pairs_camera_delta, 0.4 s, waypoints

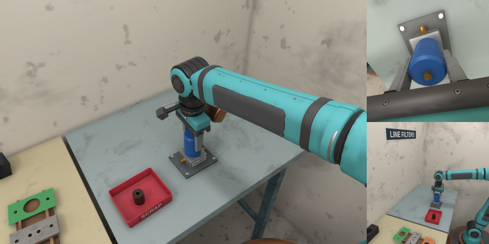R 28 56 807, 4 74 67, -51 -56 65, 51. Camera 674, -3 -74 -67

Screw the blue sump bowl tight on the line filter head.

rotation rx=+2.1 ry=+45.2 rz=+41.1 grip=-10
